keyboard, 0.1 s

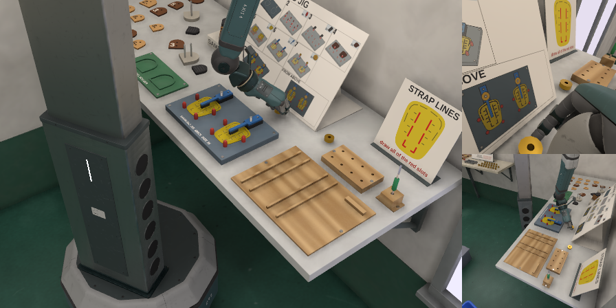R 154 980 1270, 28 88 37, 80 0 -60, 12, tips 15 28 124, 15 66 125, 7 44 67. Base. Camera 1823, 1 67 74, 100 -2 0

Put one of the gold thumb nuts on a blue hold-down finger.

> a5 r15 w1 x12
